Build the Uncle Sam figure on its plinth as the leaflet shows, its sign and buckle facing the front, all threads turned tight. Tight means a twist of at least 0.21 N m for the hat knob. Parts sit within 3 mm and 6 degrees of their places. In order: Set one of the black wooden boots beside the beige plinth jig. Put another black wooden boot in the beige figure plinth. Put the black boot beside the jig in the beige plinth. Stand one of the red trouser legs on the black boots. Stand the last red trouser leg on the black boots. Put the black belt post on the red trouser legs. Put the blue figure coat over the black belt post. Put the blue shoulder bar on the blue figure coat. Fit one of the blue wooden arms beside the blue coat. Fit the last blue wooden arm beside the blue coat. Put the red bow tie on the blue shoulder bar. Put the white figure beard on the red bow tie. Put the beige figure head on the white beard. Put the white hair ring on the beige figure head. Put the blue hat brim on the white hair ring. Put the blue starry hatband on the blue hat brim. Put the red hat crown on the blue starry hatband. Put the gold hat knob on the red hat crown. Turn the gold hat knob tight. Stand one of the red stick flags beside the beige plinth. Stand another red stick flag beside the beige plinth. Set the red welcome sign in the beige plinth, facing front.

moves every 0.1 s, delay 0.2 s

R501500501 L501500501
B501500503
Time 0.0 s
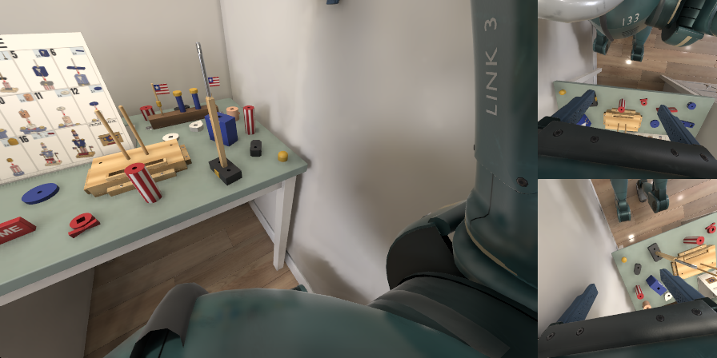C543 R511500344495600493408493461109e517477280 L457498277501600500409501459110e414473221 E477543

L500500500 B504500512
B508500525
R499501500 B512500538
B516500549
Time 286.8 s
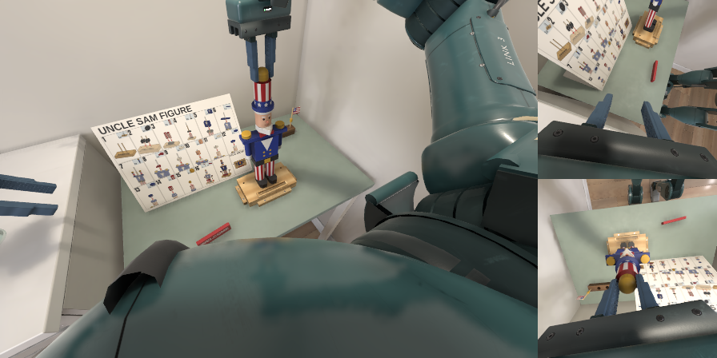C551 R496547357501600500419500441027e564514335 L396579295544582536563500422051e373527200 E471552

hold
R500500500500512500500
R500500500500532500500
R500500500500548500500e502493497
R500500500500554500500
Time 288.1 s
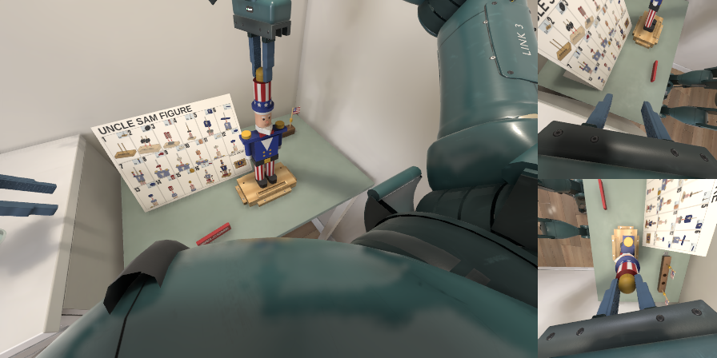C551 R496547357500600500440500580026e565510333 L396579295544582536563500422051e373527200 E471552

R500500500501546500500
R500500500500532500500
R500500501500522500500
R500500500501519500500
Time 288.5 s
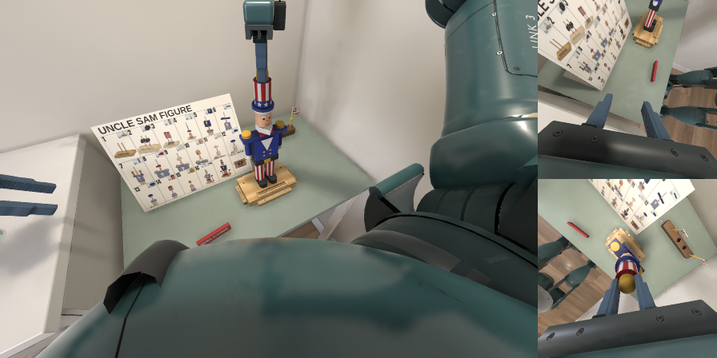C551 R496547357500600500510500600026e565507331 L396579295544582536563500422051e373527200 E471552

R500500500501518500500
R500500500501518500500
R500500501501525500500e499493497
R500500501501539499500
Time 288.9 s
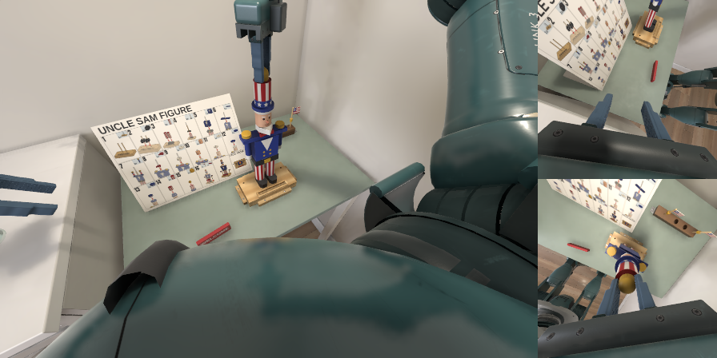C551 R496547357500600500539500592026e565506331 L396578295544582536563500422051e373527200 E471552

R500500500501550499500
R500500500501554500500
R501500500501554500500e499491496
R501500500500554499500
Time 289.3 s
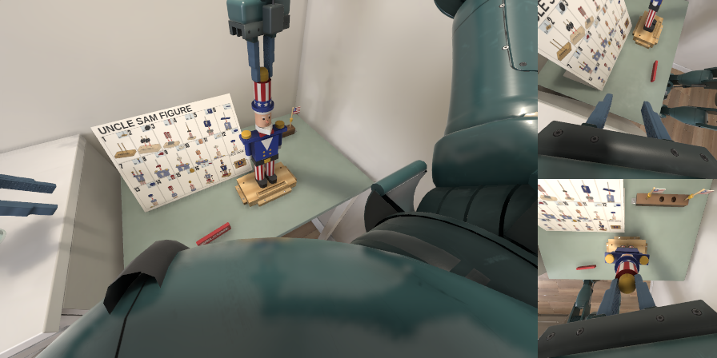C551 R496547357500600500579500561026e565504330 L396579295544582536563500422051e373527200 E471552

R500500500500554499500
R500500500500554499500
R500500500501554499500e497489494
R501500500501554499500
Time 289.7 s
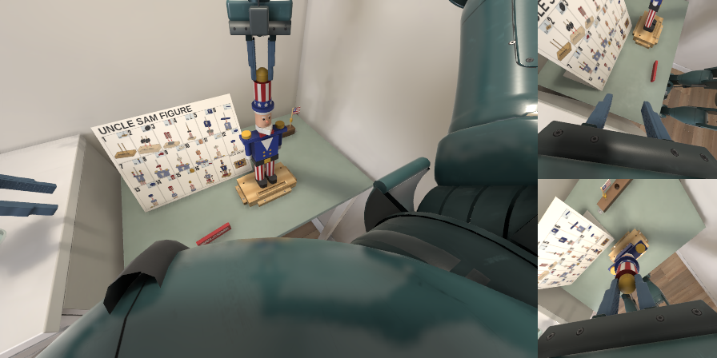C551 R496547357500600500599500488026e565501328 L396579295544582536563500422051e373527200 E471552

R501500500500554499500
R500500500500554500500
R500500500500543500500
R500500500500522500500
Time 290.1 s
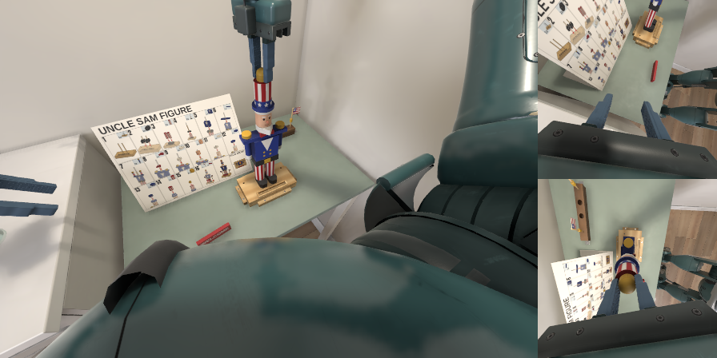C551 R496547357501600500562500422026e564497326 L396579295544582536563500422051e373527200 E471552

hold
R500500500500501500500
Re499497498
hold
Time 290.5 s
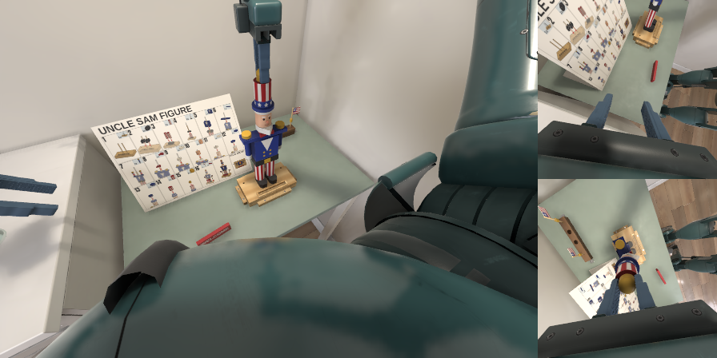C551 R496547357501600500528500404026e564495325 L396579295544582536563500422051e373527200 E471552

hold
hold
R500500500500500500510
R500500500500496500509
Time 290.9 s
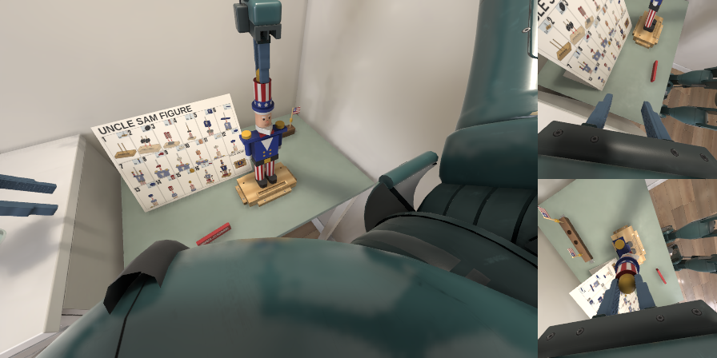C551 R496547357501600500528500404026e563495325 L396579295544582536563500422051e373527200 E471552

R500500500500478500500
R500500500499459500500
R500501500499448500500
R500501501500446500500
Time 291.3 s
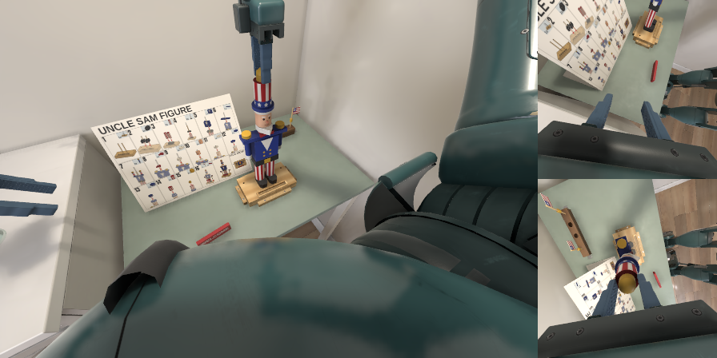C551 R496547357501600500547500412035e564495325 L396579295544582536563500422051e373527200 E471552

R500500500500446500500e502507504
R501500500499446500500
R500500500499445500500
R500500500500446500500
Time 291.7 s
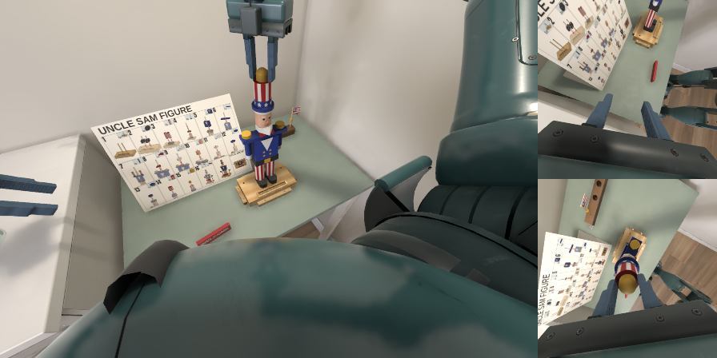C551 R496547357501600500595499469035e564499328 L396579295544582536563500422051e373527200 E471552

R500500500500446500500e501506503
R500500500499446500500
R500500500499446500500
R500500500499446500500
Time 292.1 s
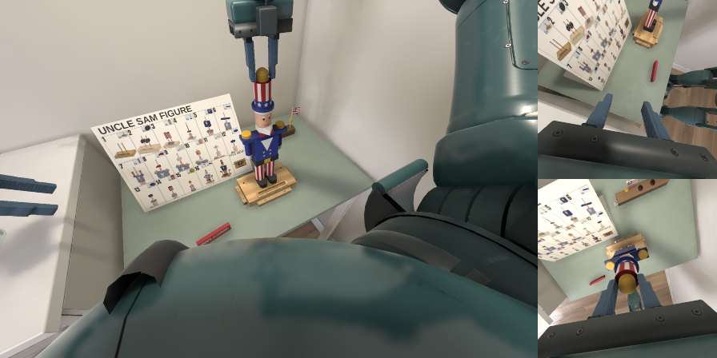C551 R496547358501600501589499545035e565503329 L396579295544582536563500422051e373527200 E471552

R500500500500445500500e501506503
R500500500499445501500
R500500500499446500500
R500501500499446500500
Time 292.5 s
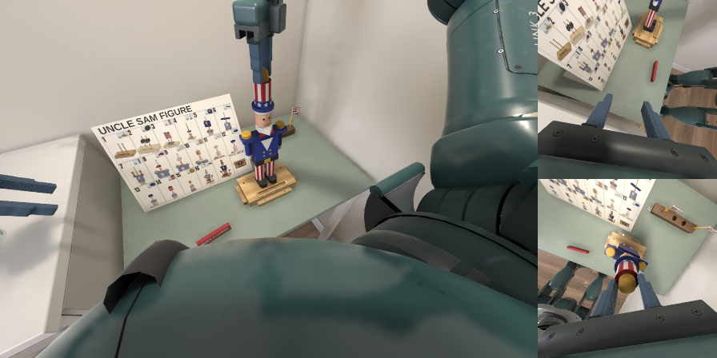C551 R496547357501600501532499595035e565506331 L396579295544582536563500422051e373527200 E471552

R499500500500446500500e500505502
R500500500500446501500
R500500500500446500500
R500501500499446500500
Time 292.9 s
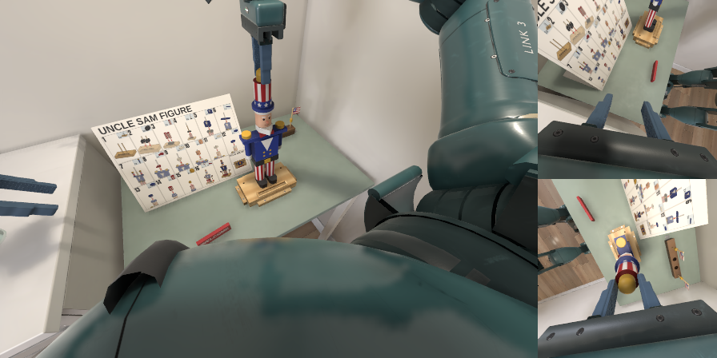C551 R496547358500600500456500590035e565509332 L396579295544582536563500422051e373527200 E471552

R500500500499446500500e499504502
R500500500499446500500
R500499500500445500500
R500500500500445500500
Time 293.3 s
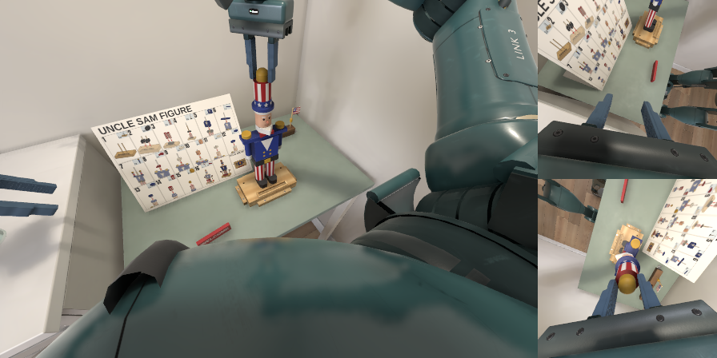C551 R496548357500600500406500533035e565512333 L396579295544582536563500422051e373527200 E471552

R500500500500446500500e499503501
R500501500499450500500
R500500500499467500500
R500500500
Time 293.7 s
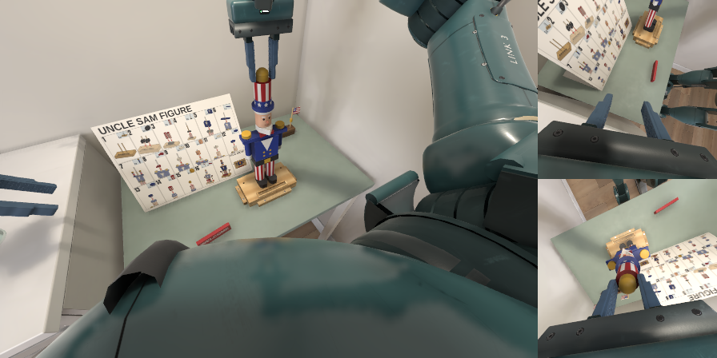C551 R496547357500600500409500458035e565513334 L396579295544582536563500422051e373527200 E471552

hold
hold
R500500500501500500465
hold
R500500500500500500500
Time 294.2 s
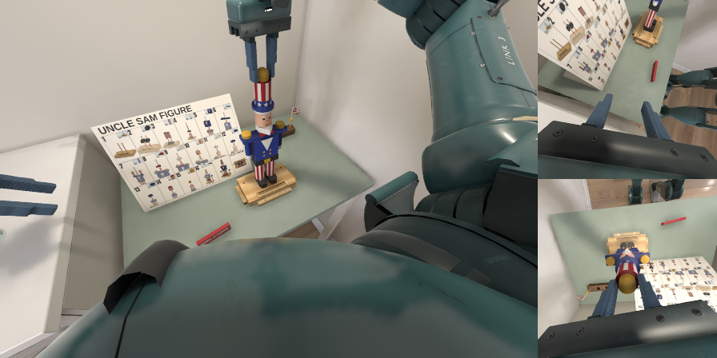C551 R496547357500600499420500441035e564514335 L396579295544582536563500422051e373527200 E471552

hold
R500500500500512500500
R500500500500534500500
R500500500500551500500
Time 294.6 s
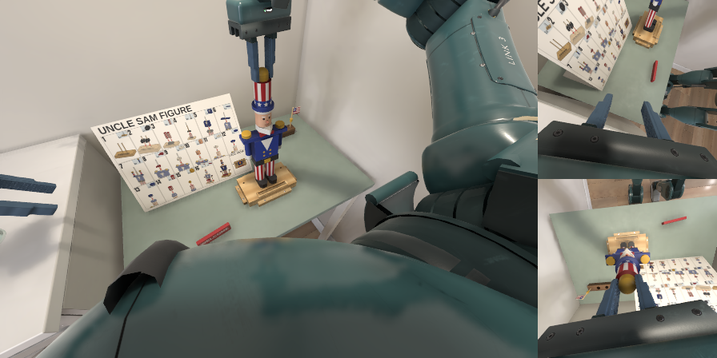C551 R496547357500600500420500440027e564514335 L396579295544582536563500422051e373527200 E471552

R500500500500557500500e501492497
R500500500501557500500
R500500500501557500500
R500500500501557500500
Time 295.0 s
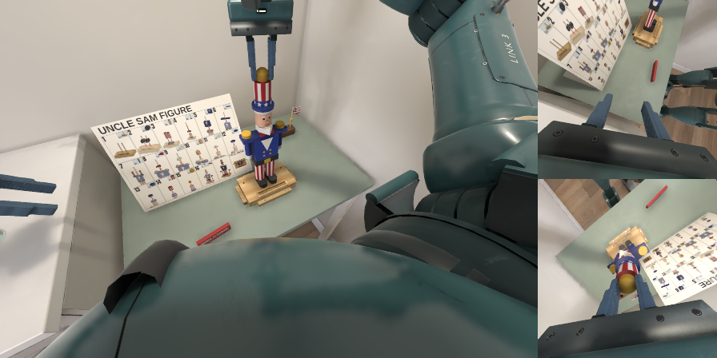C551 R496547357500600500400500498027e565513334 L396579295544582536563500422051e373527200 E471552

R500500500500558500500e500492497
R500500500501558500500
R500500500501557499500
R500500500501557500500
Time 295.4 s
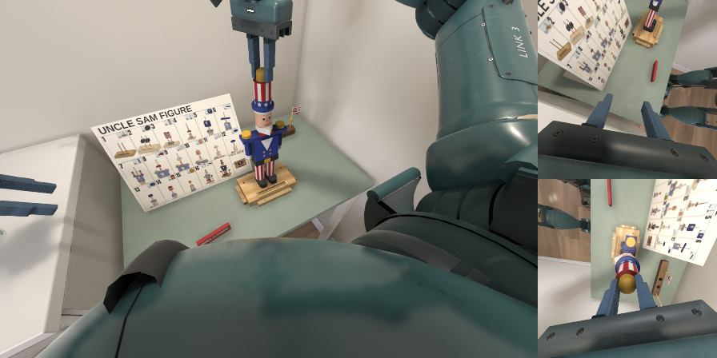C551 R496548357500600500431500572027e565510333 L396579295544582536563500422051e373527200 E471552

R500500500501557500500e500491496
R500500500501557500500
R500500501501557500500
R500500501501558500500
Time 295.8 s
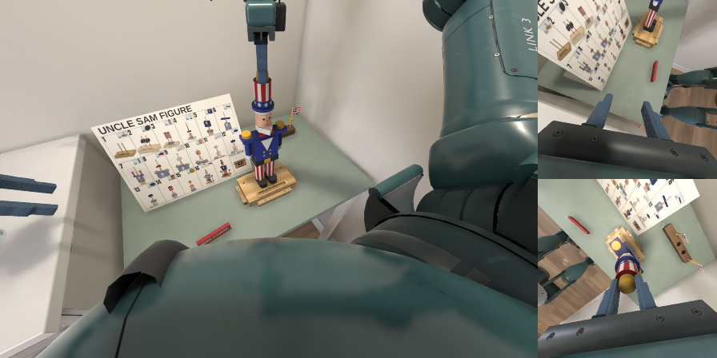C551 R496548357500600500505500600027e565507332 L396579295544582536563500422051e373527200 E471552

R500500500501558499500
R500500500501549499500e499491496
R500500500501534499500
R501500500501524499500
